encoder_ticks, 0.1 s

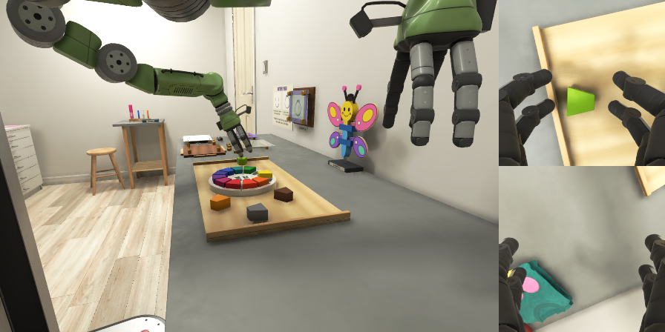R joints 25 7 63 40 56 -142 -18, 524 -408 218, 0 0 -100, 66 75 0, 126, tips 18 -74 147, 18 74 147, -18 74 147, -18 -74 147. L joints 13 -19 68 37 39 -78 70, 569 243 65, 40 -18 -90, -41 -91 0, 62, tips 18 39 146, 18 -39 146, -18 -39 147, -18 39 147. Torso joints 745. Base. Camera 195 -614 258, 40 88 -27, 91 -42 -2
2337,2126,2766,2505,2681,429,1839,126,18,-74,147,18,74,147,-18,74,147,-18,-74,147,2199,1831,2823,2471,2493,1161,2848,62,18,39,146,18,-39,146,-18,-39,147,-18,39,147,745,0,0,2048

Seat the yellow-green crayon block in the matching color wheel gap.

2337,2126,2766,2504,2681,429,1839,126,18,-74,147,18,74,147,-18,74,147,-18,-74,147,2200,1836,2815,2468,2491,1168,2843,62,18,38,146,18,-37,146,-18,-38,146,-18,38,147,745,0,0,2048
